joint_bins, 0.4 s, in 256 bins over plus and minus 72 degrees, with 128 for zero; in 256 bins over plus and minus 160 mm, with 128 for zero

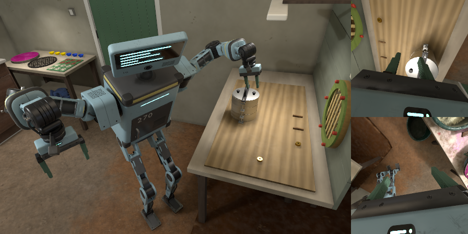R joints 23 122 17 94 124 -102 13, 379 -484 428, 0 0 -100, 0 -100 0, 110. L joints 80 107 -38 117 -82 92 128, 342 542 311, 23 11 -97, -89 -38 -25, 46. Torso joints 435. Base. Camera 1036 -499 973, -67 47 -58, 61 79 -7

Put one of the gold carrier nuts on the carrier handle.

128 128 128 128 128 128 128 255 138 81 139 117 108 165 138 107 127 128 128 128
